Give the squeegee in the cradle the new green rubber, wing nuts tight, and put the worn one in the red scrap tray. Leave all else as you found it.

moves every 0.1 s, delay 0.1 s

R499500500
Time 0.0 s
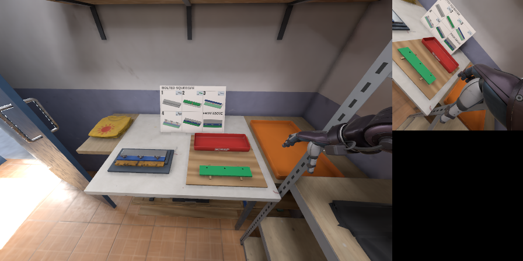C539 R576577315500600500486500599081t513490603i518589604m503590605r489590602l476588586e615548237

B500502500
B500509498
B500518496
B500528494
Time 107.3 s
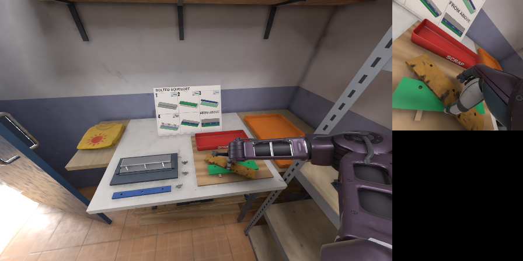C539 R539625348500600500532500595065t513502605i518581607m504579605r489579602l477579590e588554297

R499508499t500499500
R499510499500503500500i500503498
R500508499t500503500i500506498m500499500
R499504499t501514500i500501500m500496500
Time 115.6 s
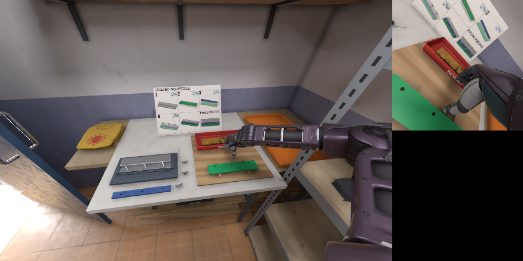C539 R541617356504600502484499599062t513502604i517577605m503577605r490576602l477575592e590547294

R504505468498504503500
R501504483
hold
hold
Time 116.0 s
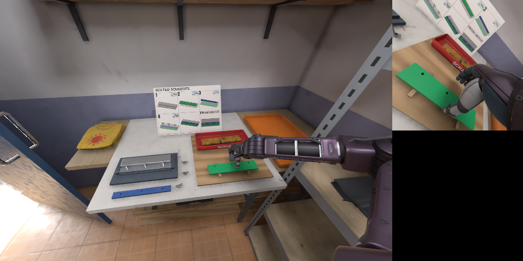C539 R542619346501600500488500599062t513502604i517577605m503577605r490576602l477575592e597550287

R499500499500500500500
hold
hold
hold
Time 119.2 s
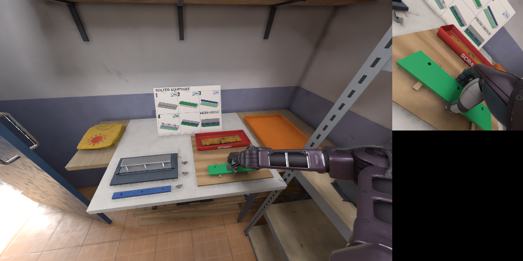C539 R543632345500600500488500599046t513508605i517567605m503567605r490567603l477565591e596558289

R499498499t501527495i500486498m501493499l500498500
R499495499m501492499
R497486503t501525495
R494475508
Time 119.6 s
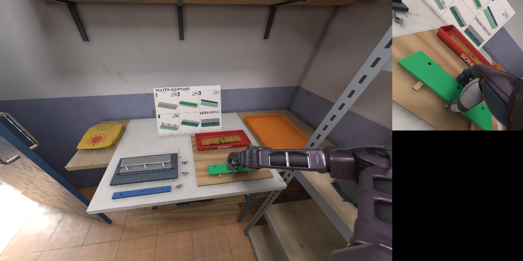C539 R543632345500600500488500599045t513510605i518567605m504567605r490567602l477563591e596558289

R488468519500499500500
R482466531e481480518
R476468542
R474473547
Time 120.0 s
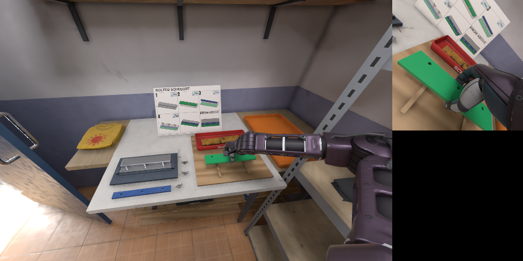C539 R538619354500600500487500599044t513510605i518567605m504567605r490567602l477563591e593552292

R475478544
R480485535
R487490522
R494495509
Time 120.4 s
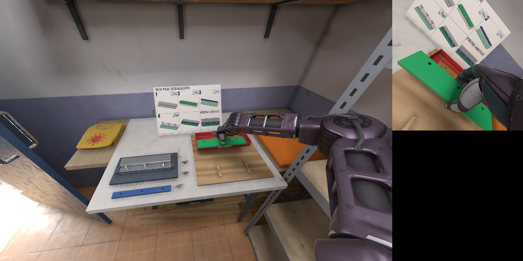C539 R529612370500600499487501599044t513510605i518567606m504567606r490567602l477563591e581547302

hold
R499499499501499500500
R499499499
hold
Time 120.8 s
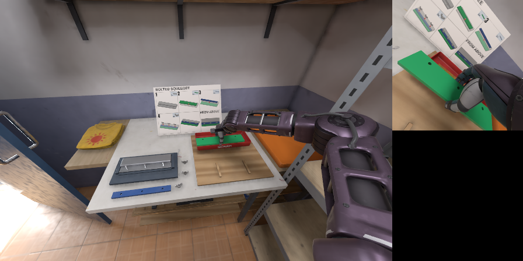C539 R528611372500600500487500599044t513510605i518567606m504567606r490567602l477563591e578547303

hold
Rt500525494 B499506500
B498515500
B497527500
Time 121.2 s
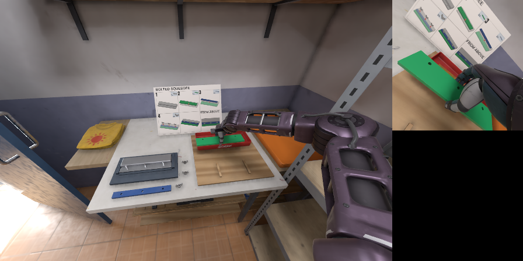C539 R528611372500600500486500599044t513510605i518567606m504567606r490567602l477563591e578547303

B496537500
B495547500
B494555499
B494562499
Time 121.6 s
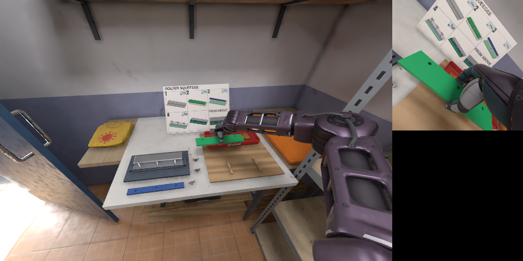C539 R528611372500600500486500599044t513510604i518567606m504567606r490567602l477563591e580547304

B493567500
B493569500
B493570500
B493569499
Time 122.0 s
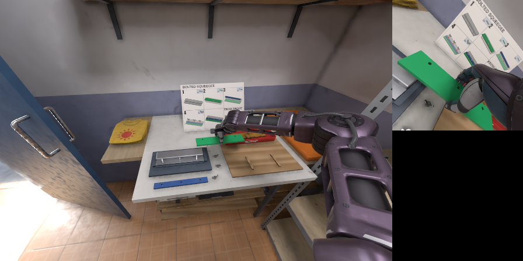C539 R528611372500600500486500599044t513510604i518567606m504567606r490567602l477563591e582547304

B493565500
B493561500
B494555500
Rt499525495m500492498r501497500 B495546499
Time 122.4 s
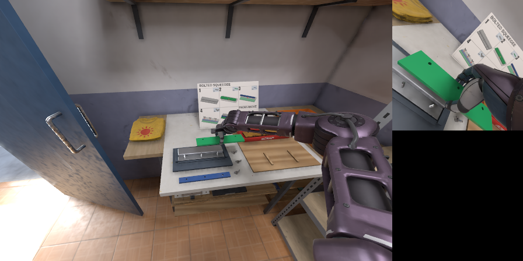C539 R529611372500600500486500599044t513510604i518567606m504567606r490567602l477563591e582547304

B496537500
B497526500
B498515500
hold
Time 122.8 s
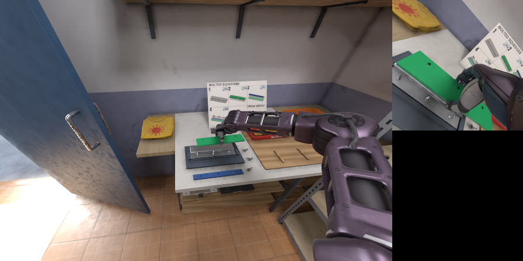C539 R529611372500600500486500599044t512510604i518567606m503567605r490568603l477563591e580547304

hold
hold
hold
Rt502525495
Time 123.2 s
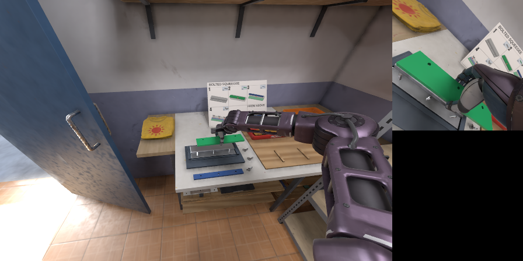C539 R529611372500600500486500599044t512510604i518567606m503567605r490568603l477563591e578547303

R498498498500500500500
hold
R500499499
hold
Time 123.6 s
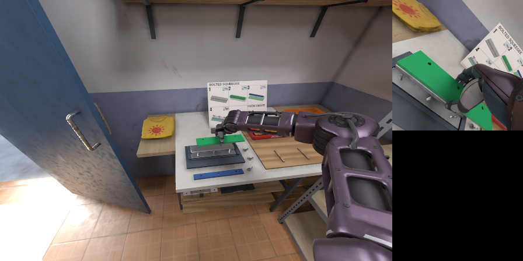C539 R529611372500600500486500599044t513510604i518567606m503567605r490568603l477563591e579547303

hold
R492506489
R485515479501501500500
R482523475
R485525479501501501500
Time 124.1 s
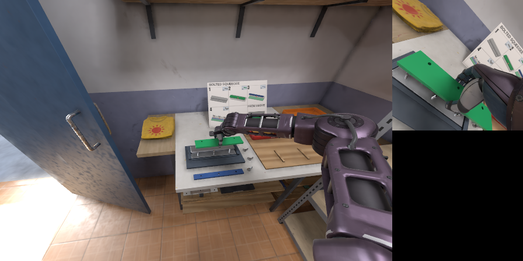C539 R526614368500600500487500599044t513510604i518567606m503567605r490568603l477563591e579548303

R491520487
R496514494
R498509498
R499507499
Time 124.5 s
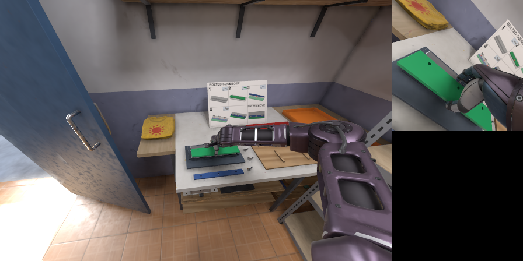C539 R522622363499600501488499599044t513510604i518567606m503567605r490568603l477563591e578553304

R499506499
R500506499
hold
R500501499
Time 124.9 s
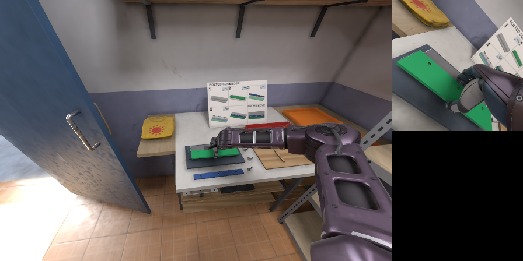C539 R522625363499600501488499599044t513510604i518567606m503567605r490568603l477563591e578555304

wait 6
Rt501513499i499493499m500496499r500498500
Rt499500500i500499500m500499500r500499500
Rt500498500i500502500m500502500r500502500l500502500
Rt500497500i500504500m500505500r500505500l500505500
Rt500493500i500508500m500509500r500509500l500512500
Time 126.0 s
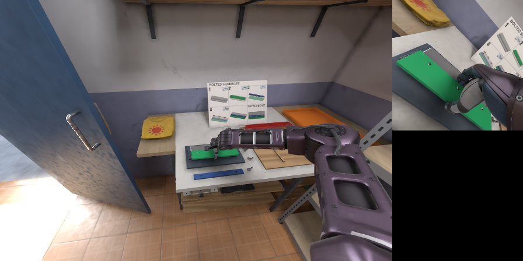C539 R523625363499600501488499599048t513507604i518568606m503568605r490568603l477563591e578555304

Rt500495500m500506500r500506500
Rt500498500i500504500m500503500r499503499
hold
R499496499
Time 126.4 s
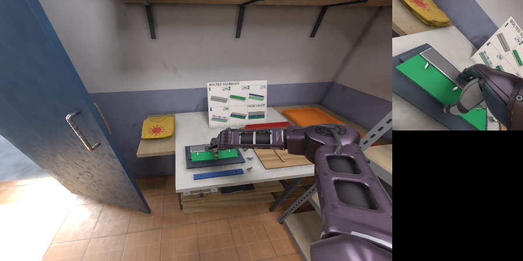C539 R523625363499600501488499599060t513503604i518575606m503575605r490575602l477575591e578555304

R499491498t500501500
R500482498e501487499
R500475499
R499476499
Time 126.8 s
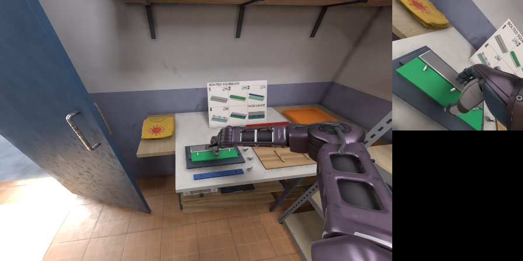C539 R523621363499600501488499599059t513504604i518575606m503575605r489575602l477575591e578553304

hold
R499495499
Ri500499500
hold
hold
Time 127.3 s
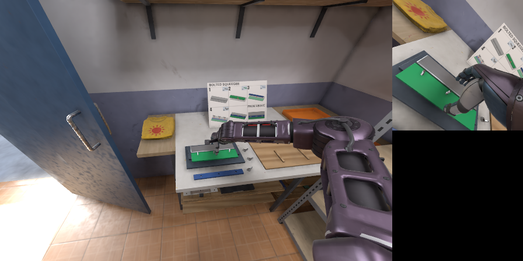C539 R523617363499600501488499599058t513504604i518574606m503575605r489575602l477575591e579550303

Rt500499500i500502500r500499500
Rt500494500i501507500m500504500r500487497l501495501
Rt500489500i502511500m501509500r501465482l503475499
Rt500488499i502512499m502513500r502462466l506459482
Rt500491499m502511500r502473462l504464463
Rr501491474l502484461
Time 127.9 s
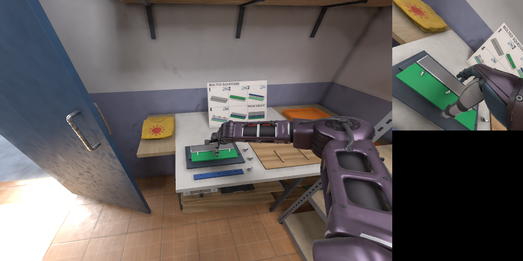C539 R523617363499600501488499599079t513493604i520586605m504584606r490542585l480549589e579550303

Rl499499479
Rl499502493
R500500497t500505501i500495500m500494499r500500496l501501497
R501501488t500516501i500488500m500488499
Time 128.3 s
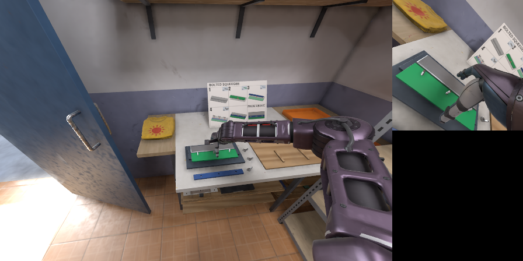C539 R523617363499600501488499599081t513489603i520588605m505590606r491533559l481533553e579550303

R503503476t500516501i500489500m500489500
R504506464t500512500m500487500
R506510457499500499500t500512500i500492499m500488500
R506515455499499499500t500507500i500489500m500488500e517508487
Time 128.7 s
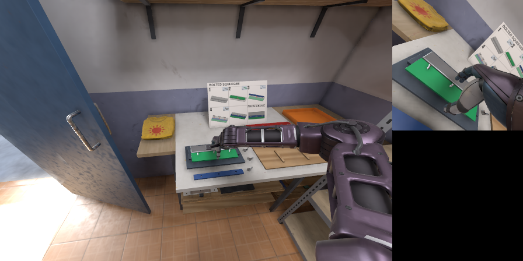C539 R524618355499600501488499599058t513505605i520575605m505577605r491533556l482533550e583551300

R505520460t500507500i500490500m500495500e513509490
R503522471i500495500m500495500
R501521482i500499500m500499500
R500514492t500510498i500496499m500494499r500501498l500500499
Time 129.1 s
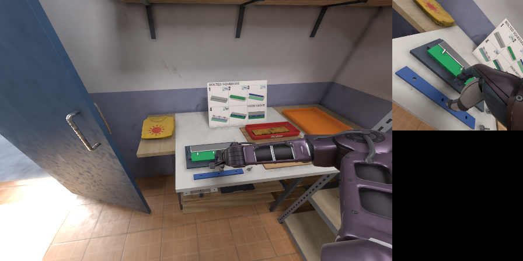C539 R526625340500600501487499599039t513514605i520565605m505566605r491533556l482533550e589554297

Rt500503500i500497500m500498500r500501500l500499500
Rt500511498i500493499m500494499r500501498l500500499
R499500500t500495501i500502501m500501501r500500501l500500501
hold
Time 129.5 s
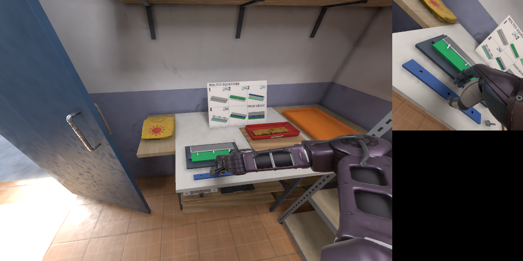C539 R526629338500600500487500599029t513520604i520561605m505562605r491534555l482533549e589557296

R499504500
R499511500499500499500i500501500
R499516500
R499515499
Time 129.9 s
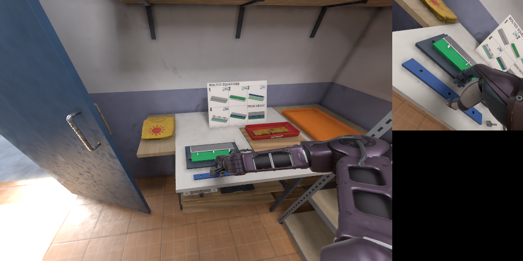C539 R526631339500600500487500599036t513515605i520564606m505563606r491534556l482533550e588558297

R499510499
R500505499
R499502499
hold
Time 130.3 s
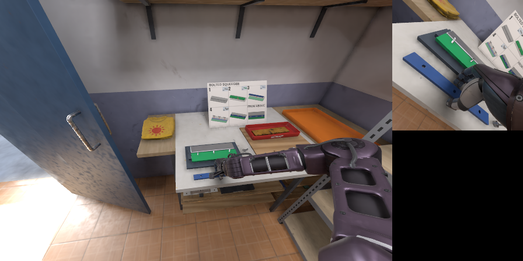C539 R526635339501600499487501599036t513515605i520563606m505563606r491534556l482533550e587560298

Rm500501500
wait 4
R499501500
hold
Ri500501500m500501500
hold
hold
Rt500506500i500495500m500495500
hold
Rm500495500
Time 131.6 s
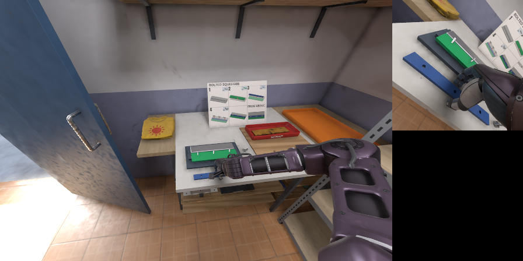C539 R526635339500600500487500599035t513516605i520563605m505563605r491534556l482533550e587561298

Rt500505500i500494500m500495500
Rt500505500i500494500m500495500
Rt500505500i500494500m500495500
Rt500501499i500498499m500499499
